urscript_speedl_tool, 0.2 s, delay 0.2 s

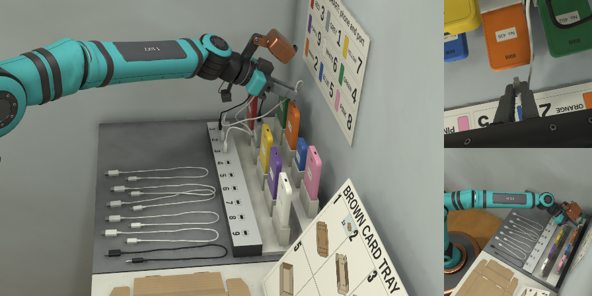R 191 740 1344, 88 45 12, -14 0 99, 11. Base. Camera 976, 2 56 83, 100 -3 0

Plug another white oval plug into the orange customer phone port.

speedl(in_tool([0.008, 0.000, 0.002, 0.00, 0.00, 0.00]), a=5)
rq_move(255)
set_base([0.000, 0.000, 0.00])
